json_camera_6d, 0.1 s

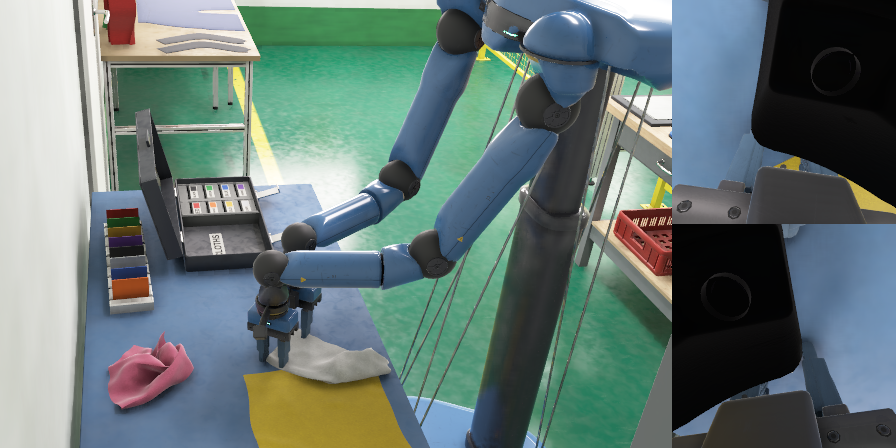R -88 232 1767, -5 89 46, -92 -22 34, 35. L -132 281 1676, -2 86 51, 92 22 -32, 35. Base. Camera 1102, 8 -86 -50
{"right": {"position": [-0.088, 0.232, 1.767], "rotation": [-0.399, 0.404, -0.823, -0.916, -0.221, 0.335], "gripper": 0.035}, "left": {"position": [-0.132, 0.281, 1.676], "rotation": [0.390, -0.460, 0.798, 0.920, 0.218, -0.325], "gripper": 0.035}, "base": [0.000, 0.000, 0.000]}

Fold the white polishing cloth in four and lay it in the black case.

{"right": {"position": [-0.088, 0.234, 1.768], "rotation": [-0.399, 0.404, -0.823, -0.916, -0.219, 0.336], "gripper": 0.035}, "left": {"position": [-0.132, 0.282, 1.676], "rotation": [0.392, -0.461, 0.796, 0.920, 0.217, -0.327], "gripper": 0.035}, "base": [0.000, 0.000, 0.000]}
